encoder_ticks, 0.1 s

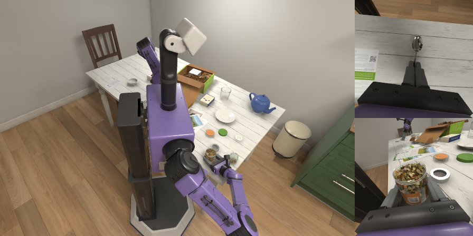R joints 56 46 78 103 139 47 -126, 302 13 26, -35 89 -29, 93 37 1, 63. L joints 39 127 75 102 96 76 147, -8 590 52, -43 -32 -84, -53 85 -5, 6. Torso joints 734. Base. Camera -16 -579 966, 13 70 -70, 99 -14 4
2682,2567,2931,3221,3628,2582,609,63,2486,3488,2906,3207,3137,2913,3716,6,734,0,0,2048

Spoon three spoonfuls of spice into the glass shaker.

2683,2568,2928,3222,3625,2576,612,51,2500,3443,2893,3169,3139,2904,3725,0,734,0,0,2048
